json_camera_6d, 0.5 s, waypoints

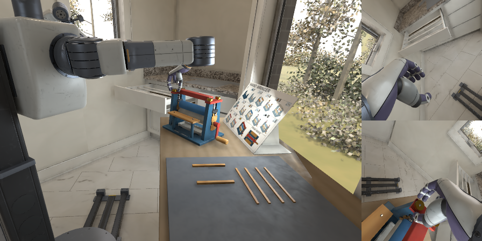R -33 -176 1046, -5 94 35, -83 -23 51, 35, tips 15 22 124, 24 72 125, 6 72 126, -10 41 66, -21 39 59. L -572 -398 1108, -5 94 35, -28 32 -90, 42, tips 15 -18 125, 21 -75 125, 4 -76 125, -12 -76 122, -27 -78 109. Base. Camera 1258, 4 -94 -35
{"right": {"position": [-0.033, -0.176, 1.046], "rotation": [-0.558, 0.268, -0.786, -0.829, -0.231, 0.509], "gripper": 0.035, "thumb": [0.015, 0.022, 0.124], "index": [0.024, 0.072, 0.125], "middle": [0.006, 0.072, 0.126], "ring": [-0.010, 0.041, 0.066], "little": [-0.021, 0.039, 0.059]}, "left": {"position": [-0.572, -0.398, 1.108], "rotation": [0.958, 0.142, -0.249, -0.282, 0.321, -0.904], "gripper": 0.042, "thumb": [0.015, -0.018, 0.125], "index": [0.021, -0.075, 0.125], "middle": [0.004, -0.076, 0.125], "ring": [-0.012, -0.076, 0.122], "little": [-0.027, -0.078, 0.109]}, "base": [0.000, 0.000, 0.000]}

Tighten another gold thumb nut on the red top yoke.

{"right": {"position": [-0.035, -0.177, 1.046], "rotation": [-0.558, 0.268, -0.786, -0.829, -0.231, 0.509], "gripper": 0.011, "thumb": [0.015, 0.025, 0.124], "index": [0.024, 0.063, 0.125], "middle": [0.006, 0.063, 0.125], "ring": [-0.010, 0.041, 0.067], "little": [-0.021, 0.039, 0.060]}, "left": {"position": [-0.572, -0.398, 1.109], "rotation": [0.958, 0.142, -0.249, -0.282, 0.321, -0.904], "gripper": 0.042, "thumb": [0.016, -0.018, 0.124], "index": [0.021, -0.075, 0.126], "middle": [0.004, -0.076, 0.125], "ring": [-0.012, -0.076, 0.122], "little": [-0.027, -0.078, 0.109]}, "base": [0.000, 0.000, 0.000]}
